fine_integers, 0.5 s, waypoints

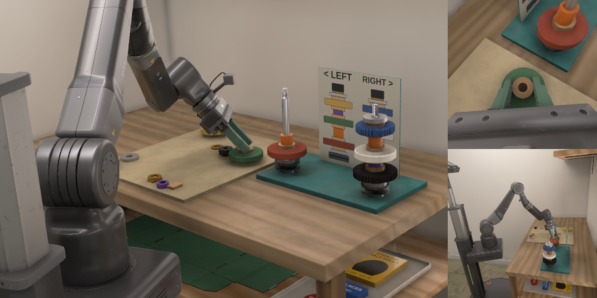R 655 -72 52, 17 -62 -77, -97 -26 -1, 36. Base. Camera -926 -705 617, 87 38 -32, 38 -92 -6
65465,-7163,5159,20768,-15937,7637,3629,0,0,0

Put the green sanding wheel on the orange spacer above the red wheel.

64112,-10284,20909,20160,-16519,7399,2768,0,-8,0
